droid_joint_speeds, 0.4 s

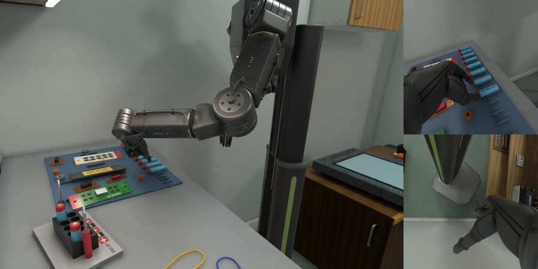R joints -58 10 -3 132 3 -72 -74, 87 -249 864, -5 -60 -80, 10 79 -60, 81, tips 13 -10 103, 18 89 104, 3 90 105, -11 90 102, -24 88 86. L joints 21 40 -36 83 89 -69 -39, 425 176 928, -40 -24 -88, -52 85 0, 13, tips 13 -22 105, 13 -57 105, 5 -37 62, -8 -33 56, -18 -33 50. Torso joints 901. Base. Camera 298 1018 1285, -6 -95 -31, -100 5 3

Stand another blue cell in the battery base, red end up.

[0.00, 0.00, 0.00, 0.00, 0.00, 0.00, 0.00, 0.00, 0.000, 0.000, 0.000, 0.000, 0.000, 0.000, 0.000, 0.000, 0.000, 0.000, 0.000, 0.000, 0.000, 0.000, 0.000, 0.01, -0.04, -0.01, -0.07, 0.01, -0.01, -0.05, 0.85, 0.000, 0.000, 0.000, 0.000, 0.000, 0.000, 0.000, 0.000, 0.000, 0.000, 0.000, 0.000, 0.000, 0.000, 0.000, 0.000, 0.000, 0.000, 0.000]
